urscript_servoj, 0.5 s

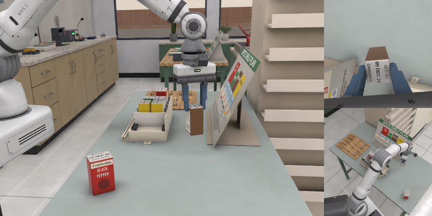R joints 83 39 86 0 54 68, 131 -605 158, 0 -1 -100, -48 88 -1, 39. Torso joints 551. Base. Camera -710 -741 418, 92 26 -30, 26 -97 -2
servoj([1.4529, 0.6866, 1.5060, -0.0048, 0.9357, 1.1929])
rq_move(164)
set_torso([0.551])
set_base([0.000, 0.000, 0.0000])

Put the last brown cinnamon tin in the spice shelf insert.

servoj([1.4074, 0.5777, 1.6086, -0.0006, 0.9245, 0.8617])
rq_move(188)
set_base([0.000, 0.000, 0.0003])
